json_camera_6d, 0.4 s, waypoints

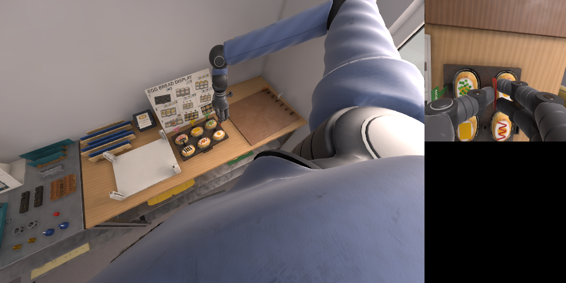R 50 -145 912, 6 55 83, 52 69 -50, 0, tips 0 -11 177, 15 10 178, -15 11 178. Base. Head -31 60. Camera 865, 0 -49 -87
{"arm": {"position": [0.050, -0.145, 0.912], "rotation": [0.852, -0.460, 0.249, 0.520, 0.694, -0.498], "gripper": 0.000, "thumb": [0.000, -0.011, 0.177], "index": [0.015, 0.010, 0.178], "middle": [-0.015, 0.011, 0.178]}, "base": [0.000, 0.000, 0.000], "head": [-0.535, 1.049]}

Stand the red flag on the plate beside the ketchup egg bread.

{"arm": {"position": [-0.039, -0.104, 0.891], "rotation": [0.852, -0.457, 0.254, 0.520, 0.693, -0.498], "gripper": 0.000, "thumb": [0.000, -0.003, 0.173], "index": [0.015, 0.004, 0.176], "middle": [-0.015, 0.005, 0.176]}, "base": [0.000, 0.000, 0.000], "head": [-0.535, 1.049]}
